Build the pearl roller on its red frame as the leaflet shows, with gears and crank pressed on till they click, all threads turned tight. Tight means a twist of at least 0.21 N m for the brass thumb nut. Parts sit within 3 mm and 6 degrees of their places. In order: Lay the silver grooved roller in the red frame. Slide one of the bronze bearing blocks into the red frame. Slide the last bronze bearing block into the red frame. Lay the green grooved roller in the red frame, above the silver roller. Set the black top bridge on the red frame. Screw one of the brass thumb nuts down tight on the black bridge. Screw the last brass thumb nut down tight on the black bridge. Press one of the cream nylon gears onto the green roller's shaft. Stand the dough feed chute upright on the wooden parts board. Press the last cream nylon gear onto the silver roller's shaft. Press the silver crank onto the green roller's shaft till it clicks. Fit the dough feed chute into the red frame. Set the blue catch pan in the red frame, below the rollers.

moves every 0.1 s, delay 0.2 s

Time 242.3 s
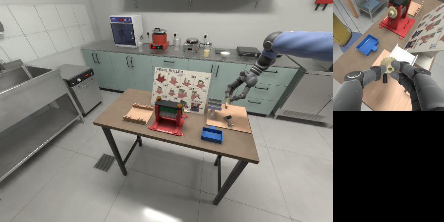C539 R597617420441580490482500598009t500484675i515516677m485516678e664528317 E502539

R462498480499512521500i500489495m500487494
R465499482500511520500t500514494i500489496m500487495
R467501483501510519500e523545463
R468503483501510518500e520540465
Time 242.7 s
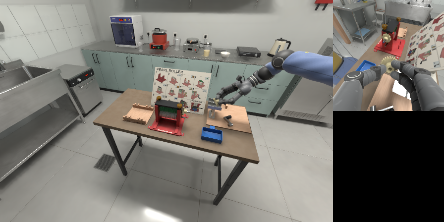C539 R580616412420559500500500600010t500483675i515516677m485516678e679550301 E502539

R469506484501510517500
R470513484502509517500
R471519485503509516500
R472522485503509515500e506532479
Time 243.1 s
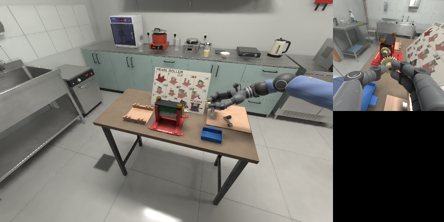C539 R566619406409539512513500599010t500483675i515516677m485516678e686565289 E502539

R472529486503509514500e502528487
R471541488503509513500e497535494
R470545492503507511500e492541501
R473537499e489536508
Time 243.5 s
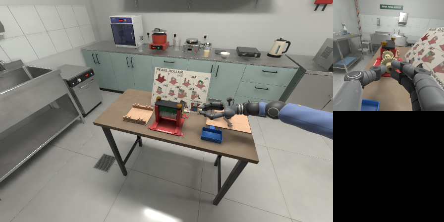C539 R553632401405520525525500597010t500483675i515516677m485516678e687578284 E502539

R479525503501502502500e490522511
R488511502t500509496i500493497m500490496
Rt500508497m500491496
R499500499
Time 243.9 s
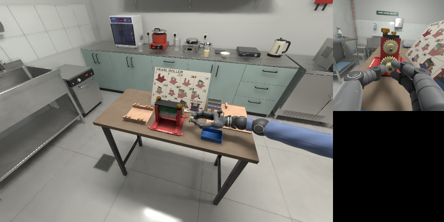C539 R545644401405514528528500596010t500483675i515516677m485516678e683588287 E502539

R499499499t500510496
hold
hold
R495499500
R492500501500501500500
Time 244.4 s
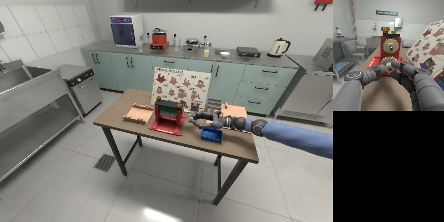C539 R545644401405514529529500596010t500483675i515516677m485516677e683588287 E502539

R490500502500501499500
R489499502500501499500
R488498502
R488499502
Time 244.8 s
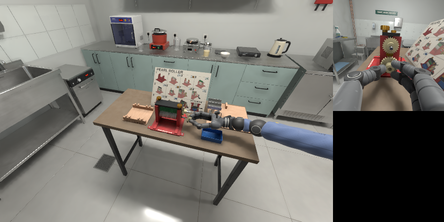C539 R542645402406515529530500595010t500483675i515516677m485516677e682590289 E502539

R489498502
R492498501
R495499500
hold
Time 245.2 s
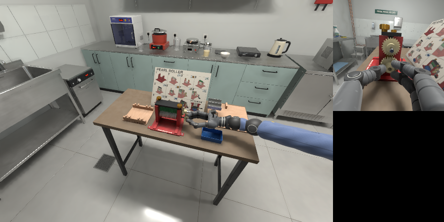C539 R537645404406515530530500595010t500483675i515516677m485516677e680591292 E502539

hold
hold
R493498501
R489498502
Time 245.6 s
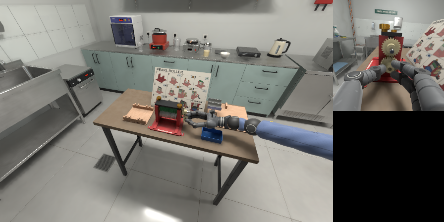C539 R537645404406515530530500595010t500483675i515516677m485516677e680591292 E502539

R489499502t500511495i500492497m500490496
R493499501
R494499501t500513495i500492497m500489496
R492499501t500516493i500489496m500486495
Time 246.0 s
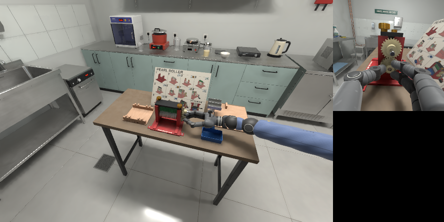C539 R533645405406515530530500595010t500483675i515515677m485516677e678592294 E502539

R491499501t500520491i500486495m500484493
R490499502t500522490i500485495m500483493
R490499502i500484494
hold
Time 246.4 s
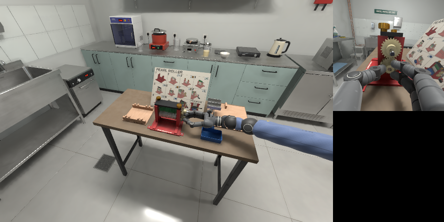C539 R532645405406515530531500595009t500483675i515515676m485515677e677593295 E502539

hold
R496499499i500484494
R501499497t500522490m500483493e502495499
R503499497e503494498
R504499497e502500496
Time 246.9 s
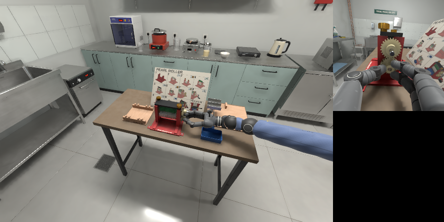C539 R533645405406515530530500595009t500484675i515515677m485515677e678592294 E502539

Rt500520491m500483493e502501496
hold
Rt500518492i500484493m500484493
Rt500517493i500485494m500484494
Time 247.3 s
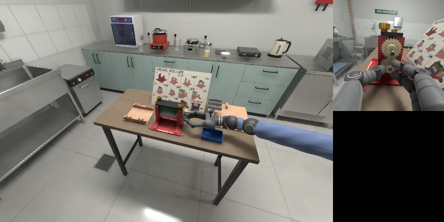C539 R534645404406515530530500595009t500484675i515516677m485516677e679592294 E502539

Rt500513495i500489496m500488496
R502499499t500504498i500496499m500496499
R501499499t500499500i500501500m500501500
R500499499t500498500i500502500m500502500
Rt500498499i500503499m500503499
R505497496499500498500t500496499i500504499m500504499
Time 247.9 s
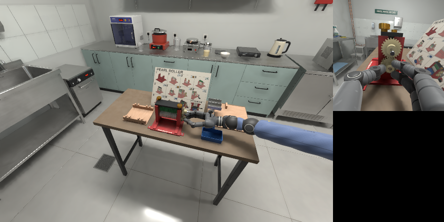C539 R534645404406515530530500595013t500482676i515517678m485518678e679592294 E502539

R514493492499498496500t500490500i500511500m500510500
R531487484497495490500t500491501
R544482478496493484500i500507501
R546479479496492481500t500497501
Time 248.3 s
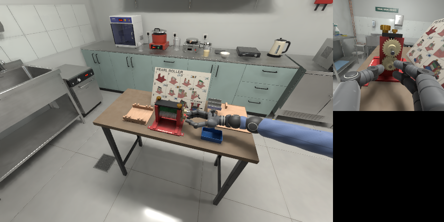C539 R541642401406523526527500596030t500473675i515526677m485526678e683585289 E502539

R540480483495491480500
R535482490495490480500
R530483496496490479500
R527482500497490478500
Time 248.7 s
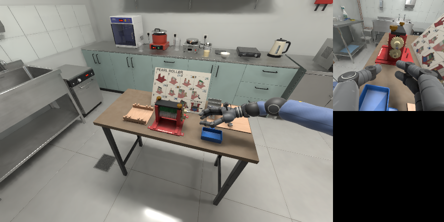C539 R560635394414549514515500599035t500471676i515529678m485528678e688569285 E502539

R528482504498490477500
R531482508499489476500e483462536
R534480513500489474500e476456540
R536480519500489473500e471454544
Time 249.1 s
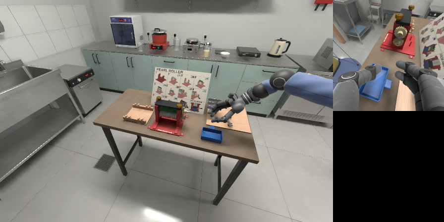C539 R575630395433574501501499600035t500471676i515529678m485528678e683555295 E502539

R539482525501488472500
R541484531503488472500
R541496535504489472500e462465542
R540507538504489473500e459460539
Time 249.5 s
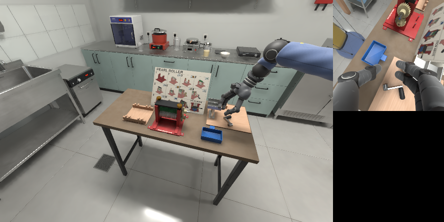C539 R593623405465594495484499599035t500471676i515529678m485528678e671537311 E502539

R534518535504491478500e461459532
R527526528505494483500e468468524
R518532517504496489500e480490517
R507535507e491510512
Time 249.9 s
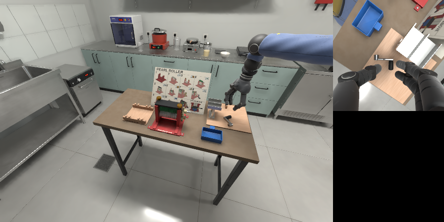C539 R609631420495600498471501596035t500471676i515529678m485528678e657521324 E502539

R501530501
R500518500501500498500
R499508499
R498503499
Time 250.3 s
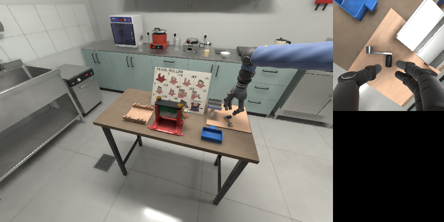C539 R612644422500600499469501595035t500471676i515529678m485528678e654525327 E502539

R498500499501500500500
R499499499
hold
hold
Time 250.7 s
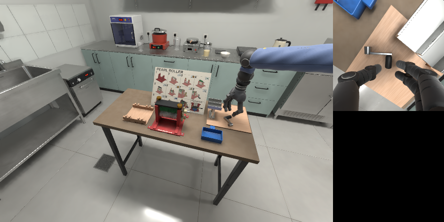C539 R612645422500600500469500595035t500471676i515529678m485528678e655525327 E502539

R499500499
R498507499
R498514498500501500500
R499518498
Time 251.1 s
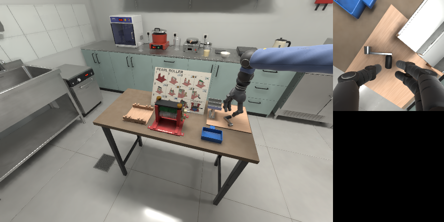C539 R611647422500600500469500595035t500471676i515529678m485528678e655526327 E502539

R499519498
R499513499
R499506499
hold
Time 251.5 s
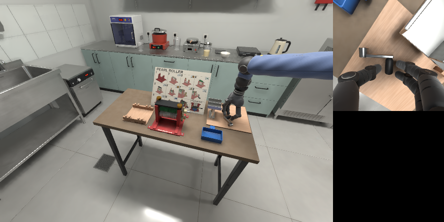C539 R611655422500600500470500595035t500471676i515529678m485528678e654531328 E502539

hold
R499498499
hold
Rt500504500i500496500m500496500
Rt500512500i500488500m500488500
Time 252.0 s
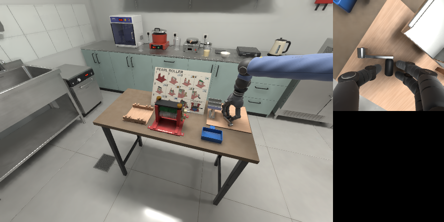C539 R611656422500600500470500595035t500471676i515529678m485528678e655531329 E502539

Ri500488500
Rt500503499i500498499m500498499
Rt500509496i500494497m500493497
Rt500520491i500486494m500485494
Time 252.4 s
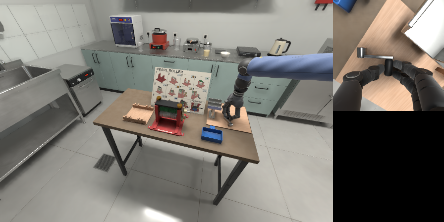C539 R611656422500600500470500595020t500478677i515521678m485521679e655531329 E502539

Rt500526487i500481492m500480492
R499493499t500524488m500480492e497496502
R499487499t500525488i500480492m500478491
R499478499
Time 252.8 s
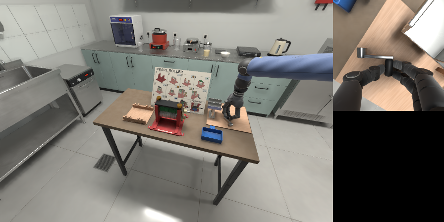C539 R611655422500600500470500595016t500481675i515520677m485520677e654530328 E502539

R499471499
R499465499
R499463499
R498462499e496483498
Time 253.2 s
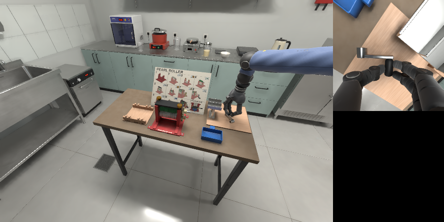C539 R612644422500600500470500595016t500481675i515519677m485520677e655525326 E502539

R498463498e496483498
R496462497e496484498
R492462493500502500500e494477497
R482463482500505500500e495472493
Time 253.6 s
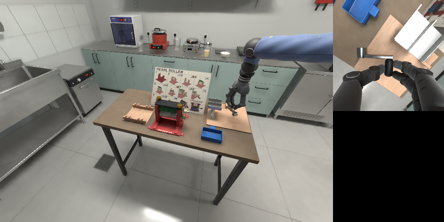C539 R611628421500600500470500595016t500481675i515519677m485520677e655517324 E502539

R472464472499507500500e499477490
R462468466499510500500e500485492
R454471465499513500500e497485495
R451478470499514500500e489478499
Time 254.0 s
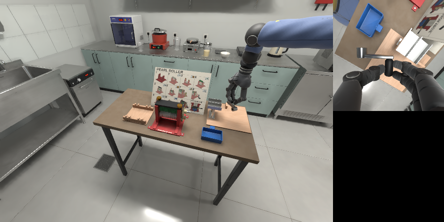C539 R600613411500600501481499598016t500481675i515519677m485520677e655506319 E502539

R452485479499514501500e482478505
R455494490499515501500e476480511
R459503501499515501500e474489518
R463514513499515501500e474505526
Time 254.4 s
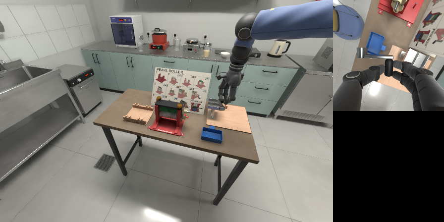C539 R580607402501600501503499600016t500481675i515519677m485520677e648496320 E502539

R468527523500515501500e474518532
R474536525500512500500e477525532
R480538523500508500500e481527529
R482532516501505501500e488529523
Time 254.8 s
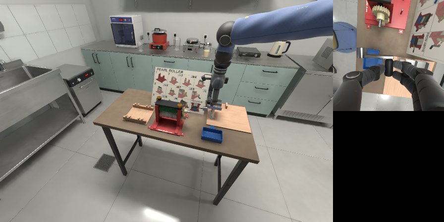C539 R566618410501600499524500597016t500481675i515519677m485520677e636500332 E502539

R480521510e490524518
R483511504
R490503501501500500500
hold
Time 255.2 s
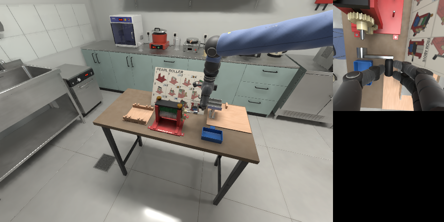C539 R558629416500600500528500596016t500481675i515519677m485520677e630508340 E502539

R499498500
hold
hold
hold
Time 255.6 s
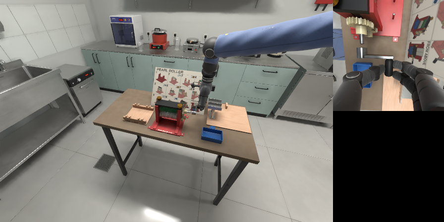C539 R558629416500600500528500596016t500481675i515519677m485520677e630509341 E502539

R497499499500501501500
R495499499
R493499500
R491499502
R491498502
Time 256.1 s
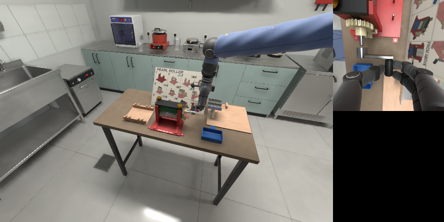C539 R557630416499600500529500596016t500481675i515519677m485520677e629509341 E502539

R493498500
R496498499
hold
hold
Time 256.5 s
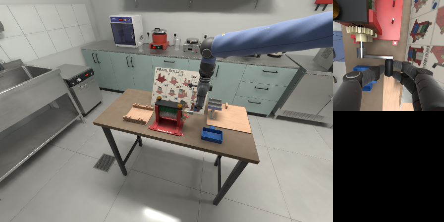C539 R554630417499600500529500596016t500481675i515519677m485520677e627510342 E502539

R495498500
R491498501
R491498502
R493498501
R493498500
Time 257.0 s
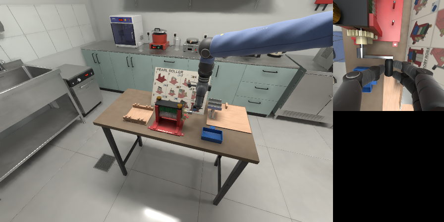C539 R552630418499600500529500596016t500481675i515519677m485520677e625510343 E502539

R491498501
hold
hold
R497497499
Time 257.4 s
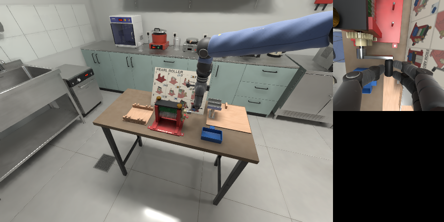C539 R550630418500600500529500596016t500481675i515519677m485520677e624510344 E502539

R502497497e505500497
R504497497e505500497
R504497497e504501498
R504497498
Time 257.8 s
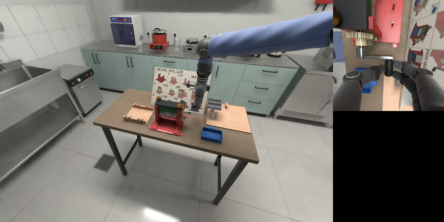C539 R552630418499600500529500596016t500481675i515519677m485520677e626510343 E502539

hold
R501498498
Rm500480492
Rt500520491i500485494m500484494
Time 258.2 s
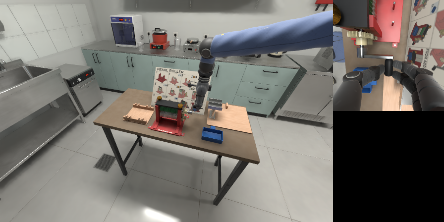C539 R553630417499600501529500596016t500481675i515519677m485520677e627510342 E502539

R501499499t500507498i500495499m500495499
R500499499t500499500i500501500m500501500
R499498499t500498500i500502500m500502500
R499497499t500497500i500503500m500503500
R500491500500496500500t500497500i500504500m500504500
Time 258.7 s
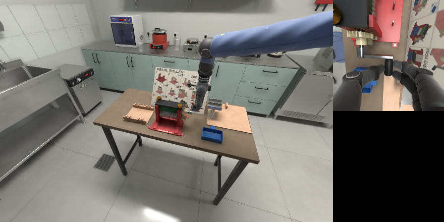C539 R553630417499600500529500596020t500478676i515521677m485522678e627510343 E502539

R501483501500491500500t500487500i500513500m500512500
R504475502500484499500t500480500i500520500m500520500
R507472502500478499500t500474500i500526500m500525500e497481493
R509481503500474500500t500472500i500528500m500528500e497484494
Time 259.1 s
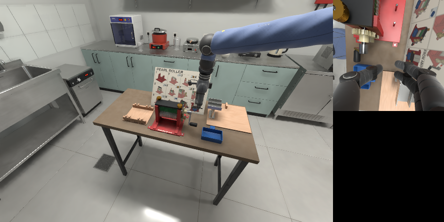C539 R554623418499600500516500599043t500467676i515532677m485533678e626506341 E502539

R509491503500472500500t500473500i500528500m500527500
R509497504500472499500i500519500
R510498504500472499500t500490500i500510500
R509498504500472500500e497494499
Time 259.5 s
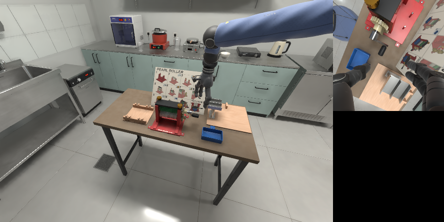C539 R558618420499600500474500597107t500435677i515564678m485564678e625499339 E502539

R509498503500472500500e496493499
R509498503501472499500e497496500
R509499504501472499500e504508502
R509499504500472500500e504509502
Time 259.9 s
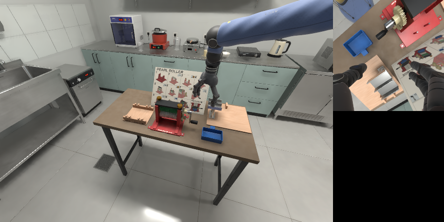C539 R563618422500600500436500577113t500431677i515567678m485567678e625496338 E502539

R510499504500472500500
R509497504501472499500
R509498503500472499500e503507502
R508498503500472500500e504509503
